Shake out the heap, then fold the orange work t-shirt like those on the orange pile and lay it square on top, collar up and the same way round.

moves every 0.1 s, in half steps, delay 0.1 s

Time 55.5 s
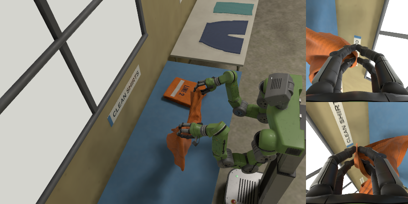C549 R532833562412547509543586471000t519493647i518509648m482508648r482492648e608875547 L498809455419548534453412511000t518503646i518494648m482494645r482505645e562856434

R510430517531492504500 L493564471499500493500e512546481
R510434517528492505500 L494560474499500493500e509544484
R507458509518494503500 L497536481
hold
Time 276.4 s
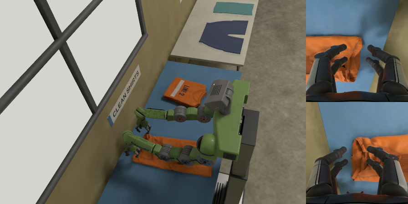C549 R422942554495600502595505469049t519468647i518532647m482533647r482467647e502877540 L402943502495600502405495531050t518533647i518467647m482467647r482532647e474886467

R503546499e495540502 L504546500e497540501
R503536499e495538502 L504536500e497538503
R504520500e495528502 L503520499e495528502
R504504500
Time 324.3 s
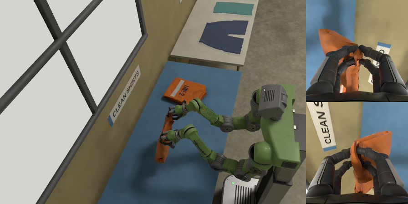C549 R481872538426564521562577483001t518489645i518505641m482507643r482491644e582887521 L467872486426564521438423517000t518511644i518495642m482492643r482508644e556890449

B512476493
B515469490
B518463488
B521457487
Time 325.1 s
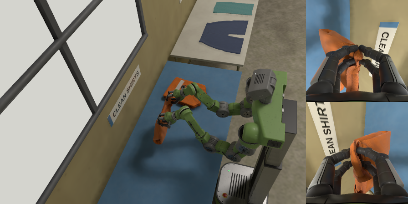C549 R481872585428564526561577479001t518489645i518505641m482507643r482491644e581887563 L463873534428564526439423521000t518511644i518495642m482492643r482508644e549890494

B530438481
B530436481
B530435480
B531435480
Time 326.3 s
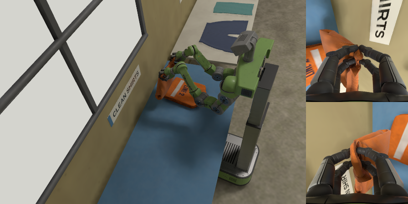C549 R495873694433564537556577469001t518489645i518505642m482507643r482491644e589887655 L468873647433564537444423531000t518511644i518495642m482492643r482508644e547891591

B516468490
B513475492
B509481494
B505488496
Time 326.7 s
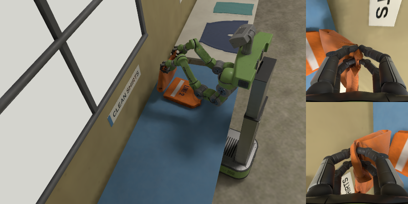C549 R499873713434564539555577467001t518489645i518505642m482507643r482491644e591887669 L471873667434564539445423533000t518511644i518495642m482492643r482508644e548891606

hold
hold
hold
hold
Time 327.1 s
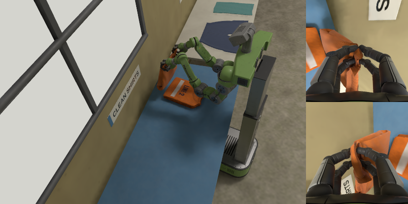C549 R500872715434564539555577467001t518489645i518505642m482507643r482491644e592887670 L472872669434564540445423533000t518511644i518495642m482492643r482508644e548891607

hold
hold
hold
hold
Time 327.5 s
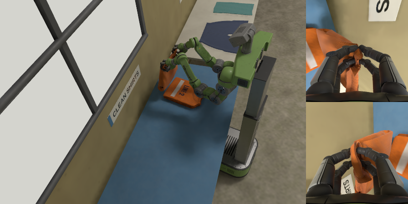C549 R499873715434564539555577467001t518489645i518505642m482507643r482491644e592887670 L472873669434564540445423533000t518511644i518495642m482492643r482508644e548890608

hold
hold
hold
hold
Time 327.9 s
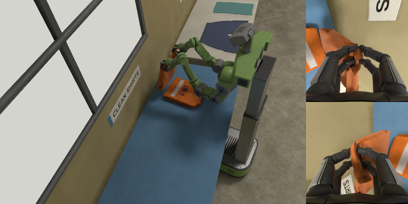C549 R500872715434564539555577467001t518489645i518505642m482507643r482491644e592887670 L472872669434564540445423533000t518511644i518495642m482492643r482508644e548891608

hold
hold
hold
hold
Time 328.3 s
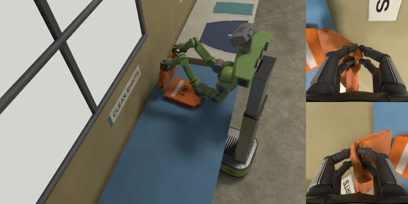C549 R500873715434564539555577467001t518489645i518505642m482507643r482491644e592887670 L472873669434564540445423533000t518511644i518495642m482492643r482508644e548891608

hold
hold
hold
hold
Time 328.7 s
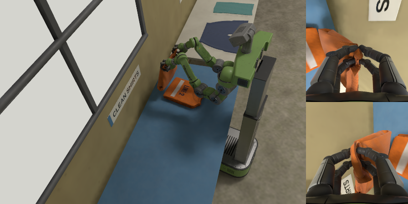C549 R500872715434564539555577467001t518489645i518505642m482507643r482491644e592887670 L472872669434564540445423533000t518511644i518495642m482492643r482508644e548891608

hold
R503504493 L505504493
R505510487 L505510487
R506514485 L507514483
R506514485 L507514483500498500500
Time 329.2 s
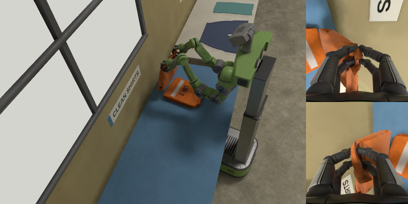C549 R500874713434564539555577467001t518489645i518505642m482507643r482491644e593888669 L472874667434564540445423533000t518511644i518495642m482492643r482508644e549893606

R506514485 L506514485
R505512487 L508512486
R505514487 L508514486
R505514487 L508514486
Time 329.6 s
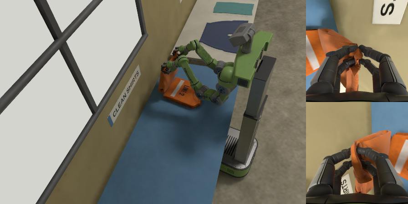C549 R501877711434564539555577467001t518489645i518505642m482507643r482491644e595891667 L473877664434564539445423533000t518511644i518495642m482492643r482508644e551895603

R507516488 L507516488
R510520491 L510518491
R509520493498498499500 L511520494498500499500
R510520496 L510520496
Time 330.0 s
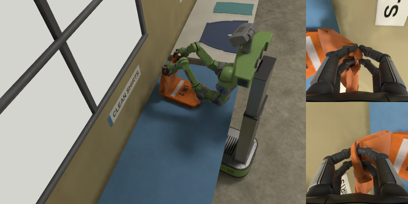C549 R502882709434564539556576467001t518489645i518505642m482507643r482491644e597894666 L475882662434564539444424533000t518511644i518495642m482492643r482508644e553898601

R510518496 L509518495499500497500
R511520494 L511520494
R515520489501500498500 L517520490
R521520485 L523520486
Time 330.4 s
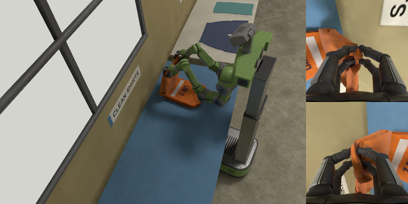C549 R504886708434565538556576467001t518489645i518505642m482507643r482491644e601896665 L477886661435566538443425533000t518511644i518495642m482492643r482508644e556901599

R526520485498502499500 L526520485
R528520485498502499500 L526520485498500499500
R526518485 L526520485
R525520487 L523520486
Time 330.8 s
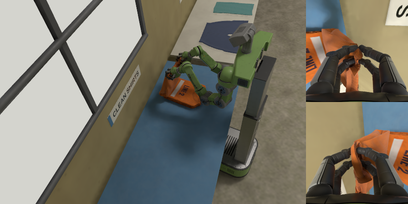C549 R509891705435566538557575466001t518489645i518505642m482507643r482491644e606900662 L482891658435566538443425534000t518511644i518495642m482492643r482508644e560905595

R525522487 L523522486499500497500
R523520486499500497500 L523520486
R515512491 L516510492
R506502496500500500500
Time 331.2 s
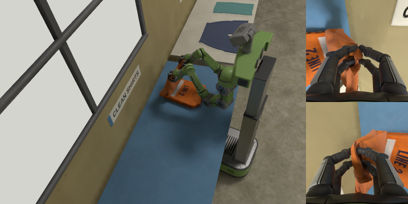C549 R514895702436567538558574466001t518489645i518505642m482507643r482491644e611902660 L486895655436567538442426534000t518511644i518495642m482492643r482508644e564908592

L501500498
L501500498
hold
hold
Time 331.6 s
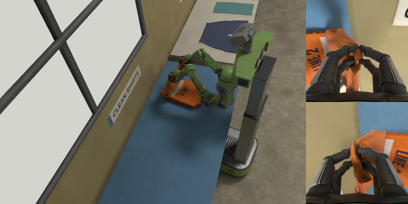C549 R514896702436567538558574466001t518489645i518505642m482507643r482491644e611902660 L486896655436567538442426534000t518511644i518495642m482492643r482508644e564908592

hold
hold
hold
hold
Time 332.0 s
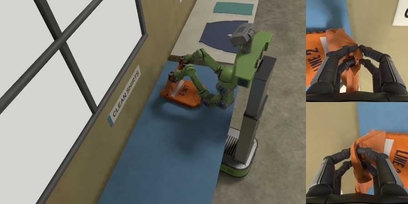C549 R514896702436567538558574466001t518489645i518505642m482507643r482491644e611902660 L487896655436567538442426534000t518511644i518495642m482492643r482508644e564908592

hold
hold
hold
hold
R517512490 L516512492
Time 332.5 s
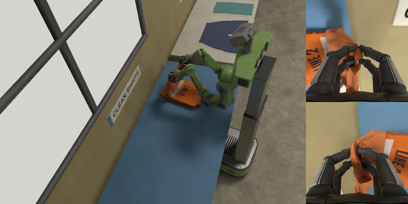C549 R514896702436567538558574466001t518489645i518505642m482507643r482491644e611902660 L486896655436567538442426534000t518511644i518495642m482492643r482508644e564908592

R529524482498500499500 L529524482
R535530478 L535528478499500497500
R537528479499500497500 L537528479
R536530480 L536530480
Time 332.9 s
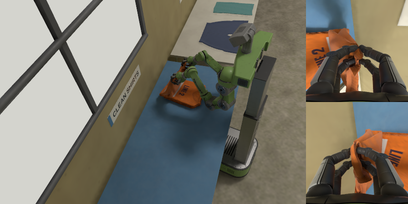C549 R520902698437568537559573466001t518489645i518505642m482507643r482491644e619906658 L493902651437568537441427534000t518511644i518495642m482492643r482508644e570911586

R534530481 L534532480499500497500
R532532481499500497500 L533532479
R534530480 L533530479499500497500
R534528480 L534530480
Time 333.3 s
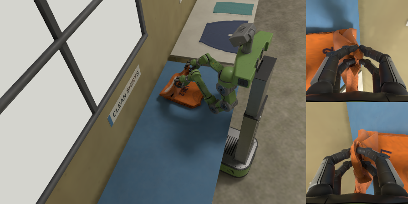C549 R527909694438569537560572465001t518489645i518505642m482507643r482491644e628909655 L500909647438569537440428535000t518511644i518495642m482492643r482508644e577915579

R534530480499500497500 L536530480498500499500
R534532480 L536530480496500498500
R534530480498500499500 L532530481
R531532483496500498500 L529532482499500497500
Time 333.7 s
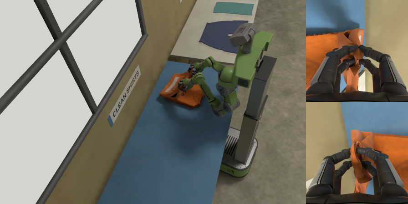C549 R535916690439570536561571465001t518489645i518505642m482507643r482491644e638911652 L507915643439570536439429536000t518511644i518495642m482492643r482508644e583917571

R526534485499500497500 L526534485
R524536484499500497500 L525536487499500497500
R523534486 L525536487
R525536487499500497500 L526536485499500497500
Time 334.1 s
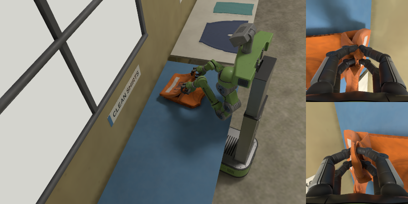C549 R540923687440572535562570464001t518489645i518505642m482507643r482491644e645912651 L513923640440572535438430536000t518511644i518495642m482492643r482508644e589918564

R526536485 L524534484499500497500
R526536485498500499500 L524536484
R523536486498502499500 L525536487
R523536486499502497500 L525536487499500497500
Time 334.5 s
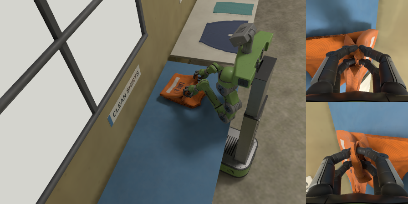C549 R545931684441573535563569463001t518489645i518505642m482507643r482491644e653913650 L518931637441573535437431537000t518511644i518495642m482492643r482508644e593918557

R523534486499500497500 L523536486
R525534487 L523534486499502497500
R525534487498500499500 L525534487
R521530487499500497500 L522530488499500497500
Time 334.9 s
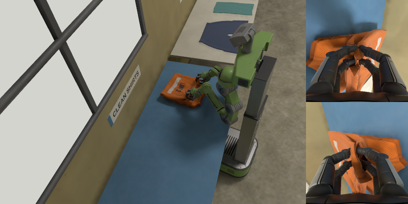C549 R550939681442574534564567463001t518489645i518505642m482507643r482491644e660912649 L523939634442574534436433538000t518511644i518495642m482492643r482508644e597918551

R518524488497500497500 L517524490
R515520491 L515520491497500497500
R516520492499500497500 L515520489
R516520492499500497500 L517520490499500497500
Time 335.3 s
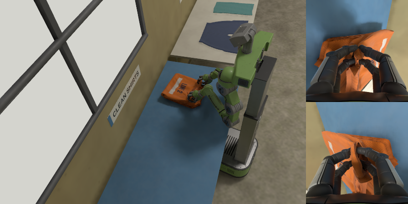C549 R553944679443575533565566462001t518489645i518505642m482507643r482491644e664912649 L526944632444576533435435538000t518511644i518495642m482492643r482508644e598917547

R515518491499500497500 L516518492499500497500
R509512493 L509512495
L503504497
hold
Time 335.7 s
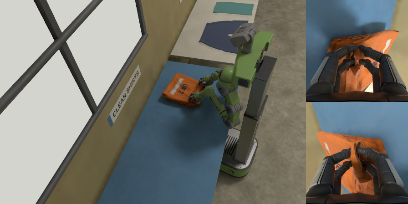C549 R555947677444576533566565462001t518489645i518505642m482507643r482491644e666911650 L528946631444576533434435539000t518511644i518495642m482492643r482508644e599917545

hold
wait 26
R502500501496500494500 L500500500496500494500
R500500500493500486500t501527484i500469479m500466477r500537475 L500502500493500486500t500474485i500532478m500535476r500464475
R500500500490500483500t501520490i500478488m500475486r500527484 L500502500490500483500t500481490i500523486m500526485r500473484
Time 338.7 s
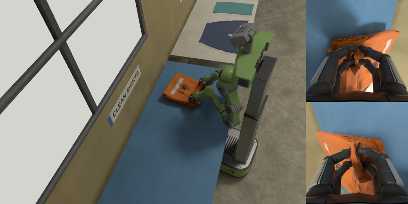C549 R556947677447579531568562460001t518489645i518505642m482507643r482491644e663912649 L528947631447579531432438540000t518511644i518495642m482492643r482508644e598917548

R500500500490500483500t501506498i500496499m500494498r500508497 L500500500490500483500t500495498i500504498m500507497r500492496
R500500500489500480500t500492502i500513504m500512503r500490502 L500498500489500480500t500509502i500486504m500489503r500511502
R500500500488500478500t500494502i500513505m500511504r500491503 L500498500486500477500t500507502m500490503r500510502
R501500498486500477500t500488502i500518504m500516503r500485502 L500500500486500477500t500513502i500480504m500484503r500515502
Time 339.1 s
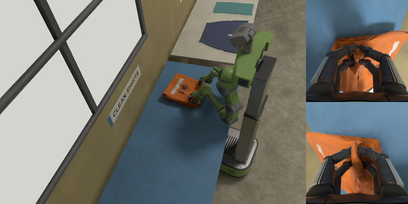C549 R556947677458587525576548456009t518486646i518511644m482512645r482488645e654912649 L529947631459588525424452544008t518514645i518490644m482488645r482512645e594918556

R500498500484500476500t500496501i500507502m500506502r500494502 L501500498486500477500t500504501i500492502m500493502r500507502
R500498500485500474500t500495500i500505500m500505500r500495500 L503500499484500476500t500504501i500495501m500495501r500505501
R501498498487500475500t500499500 L502500501485500474500t500502500i500498500m500498500r500503500
R501500498487500475500t500497499i500502499m500502499r500498499 L500500500487500475500r500502500
